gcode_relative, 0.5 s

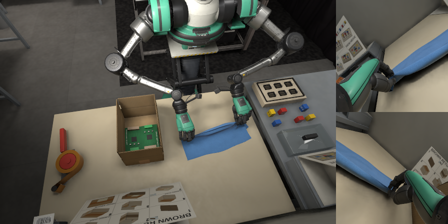R 534 -138 841, 27 3 -96, 95 13 28, 0, tips 17 45 122, 22 59 125, 5 58 125, -12 53 121, -27 56 109. L 497 128 847, 27 5 -96, -95 -13 -27, 0, tips 16 -45 122, 19 -59 126, 4 -56 125, -13 -51 122, -27 -54 109. Base. Camera 886 -307 1711, -50 9 -86, 17 99 0

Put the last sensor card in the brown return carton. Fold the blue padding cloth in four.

T2 G91 G1 X6.6 Y0.2 Z21.8 A-0.7 B6.6 C-8.1 S39.0
T2 M100 (thumb) -5.3 61.2 21.4
T2 M100 (index) 0.4 -41.1 10.1
T2 M100 (middle) -0.8 -27.9 5.0
T2 M100 (ring) 0.0 -23.6 -0.4
T2 M100 (little) -1.0 -20.8 0.0
